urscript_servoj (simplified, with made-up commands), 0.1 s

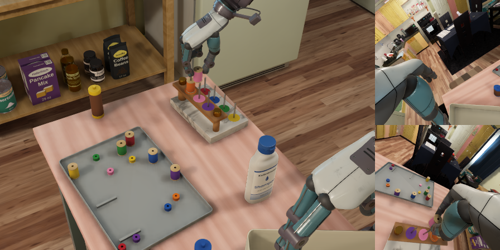R joints 53 106 -53 127 61 -44 53, 501 -534 1082, 1 0 -100, 98 -18 1, 9, tips 22 38 153, 23 79 155, 9 56 78. L joints 105 46 -63 112 66 -97 58, 686 158 1332, 0 0 -100, -100 0 0, 119, tips 22 14 152, 30 -130 154, 6 -130 154. Torso joints 534. Base. Camera 1052 411 1886, -35 -64 -68, -88 47 2
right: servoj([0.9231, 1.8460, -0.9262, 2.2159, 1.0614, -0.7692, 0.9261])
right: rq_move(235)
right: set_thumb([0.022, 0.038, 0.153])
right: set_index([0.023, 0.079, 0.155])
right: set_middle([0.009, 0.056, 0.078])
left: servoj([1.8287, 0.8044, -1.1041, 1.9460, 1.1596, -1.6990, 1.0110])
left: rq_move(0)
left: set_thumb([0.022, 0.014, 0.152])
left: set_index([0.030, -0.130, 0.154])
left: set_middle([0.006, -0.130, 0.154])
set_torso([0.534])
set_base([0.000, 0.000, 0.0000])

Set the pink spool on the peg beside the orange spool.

right: servoj([0.9138, 1.8611, -0.9542, 2.2125, 1.0549, -0.7351, 0.9265])
right: rq_move(255)
right: set_thumb([0.023, 0.047, 0.151])
right: set_index([0.024, 0.070, 0.153])
right: set_middle([0.009, 0.055, 0.079])
left: servoj([1.8276, 0.8019, -1.1065, 1.9413, 1.1573, -1.6979, 1.0087])
set_base([0.000, 0.000, 0.0004])
